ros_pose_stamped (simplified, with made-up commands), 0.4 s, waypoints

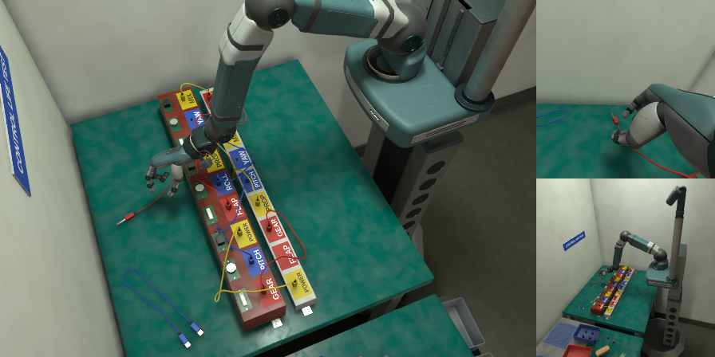R 676 -20 122, 40 32 -86, 82 -54 18, 18, tips 15 24 124, 15 70 125, 6 44 74. Base. Camera 689 729 1226, -21 -51 -83, -92 38 0
pose: {position: {x: 0.6763, y: -0.0197, z: 0.1217}, orientation: {x: -0.838, y: -0.478, z: -0.261, w: 0.043}}
gripper: {position: 0.0178}
thumb: {thumb_x: 0.0152, thumb_y: 0.0239, thumb_z: 0.1244}
index: {index_x: 0.0153, index_y: 0.0697, index_z: 0.1252}
middle: {middle_x: 0.0063, middle_y: 0.0436, middle_z: 0.0743}
base: {forward: 0.0000, left: 0.0000, turn_left: 0.000}

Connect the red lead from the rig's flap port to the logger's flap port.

pose: {position: {x: 0.7555, y: -0.0577, z: 0.0390}, orientation: {x: -0.883, y: -0.303, z: -0.330, w: 0.142}}
gripper: {position: 0.0175}
thumb: {thumb_x: 0.0154, thumb_y: 0.0237, thumb_z: 0.1243}
index: {index_x: 0.0152, index_y: 0.0698, index_z: 0.1252}
middle: {middle_x: 0.0063, middle_y: 0.0436, middle_z: 0.0741}
